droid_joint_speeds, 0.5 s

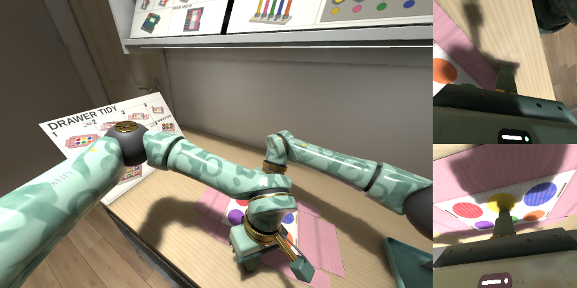R joints 98 18 -89 73 -110 118 29, 512 -69 817, -46 12 -88, -24 -97 -1, 0. L joints 109 5 -101 108 -109 94 -77, 366 -34 814, -17 3 -99, -51 85 11, 0. Torso joints 187. Base. Camera 222 18 1239, 82 17 -55, 21 -98 0

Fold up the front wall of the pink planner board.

[0.00, 0.00, 0.00, 0.00, 0.00, 0.00, 0.00, 1.00, 0.03, 0.00, 0.02, -0.02, 0.01, 0.01, -0.02, 1.00, 0.000, 0.000, 0.000, 0.000]
